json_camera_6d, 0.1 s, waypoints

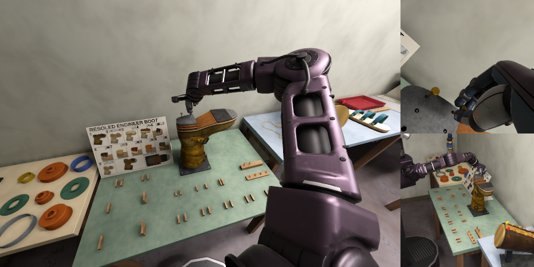R -46 -103 617, 0 67 74, -25 -71 65, 2, tips 12 31 104, 20 44 105, 5 47 105, -8 35 51, -18 34 46. Base. Camera 682, 0 -76 -65
{"arm": {"position": [-0.046, -0.103, 0.617], "rotation": [-0.967, 0.190, -0.170, -0.255, -0.714, 0.652], "gripper": 0.002, "thumb": [0.012, 0.031, 0.104], "index": [0.020, 0.044, 0.105], "middle": [0.005, 0.047, 0.105], "ring": [-0.008, 0.035, 0.051], "little": [-0.018, 0.034, 0.046]}, "base": [0.000, 0.000, 0.000]}

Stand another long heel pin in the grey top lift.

{"arm": {"position": [-0.047, -0.101, 0.618], "rotation": [-0.967, 0.185, -0.175, -0.255, -0.705, 0.661], "gripper": 0.000, "thumb": [0.012, 0.036, 0.103], "index": [0.019, 0.043, 0.104], "middle": [0.005, 0.045, 0.104], "ring": [-0.008, 0.035, 0.052], "little": [-0.017, 0.034, 0.047]}, "base": [0.000, 0.000, 0.000]}
